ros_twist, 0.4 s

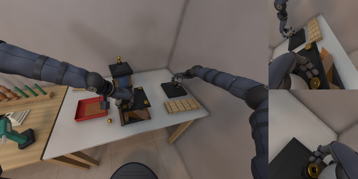R 715 -352 75, 1 -1 -100, 96 27 1, 47, tips 15 16 124, 24 77 126, 7 78 125, -10 40 66, -22 39 60. L 415 48 179, 1 1 -100, -39 92 0, 31, tips 15 -23 124, 24 -70 125, 7 -70 125, -10 -40 66, -21 -40 59. Base. Head 0 45. Camera 131 -1 589, 71 0 -70, 0 -100 0

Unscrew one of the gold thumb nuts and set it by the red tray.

right_twist: {linear: {x: 0.000, y: 0.000, z: 0.000}, angular: {x: 0.00, y: 0.00, z: 0.00}}
right_gripper: {position: 0.047}
right_thumb: {thumb_x: 0.000, thumb_y: 0.000, thumb_z: 0.000}
right_index: {index_x: 0.000, index_y: 0.000, index_z: 0.000}
right_middle: {middle_x: 0.000, middle_y: 0.000, middle_z: 0.000}
right_ring: {ring_x: 0.000, ring_y: 0.000, ring_z: 0.000}
right_little: {little_x: 0.000, little_y: 0.000, little_z: 0.000}
left_twist: {linear: {x: -0.001, y: 0.000, z: -0.001}, angular: {x: 0.00, y: 0.00, z: -1.07}}
left_gripper: {position: 0.031}
left_thumb: {thumb_x: 0.000, thumb_y: 0.000, thumb_z: 0.000}
left_index: {index_x: 0.000, index_y: 0.000, index_z: 0.000}
left_middle: {middle_x: 0.000, middle_y: 0.000, middle_z: 0.000}
left_ring: {ring_x: 0.000, ring_y: 0.000, ring_z: 0.000}
left_little: {little_x: 0.000, little_y: 0.000, little_z: 0.000}
cmd_vel: {linear: {x: 0.000, y: 0.000}, angular: {z: 0.000}}
head: {pan: 0.00, tilt: 0.00}
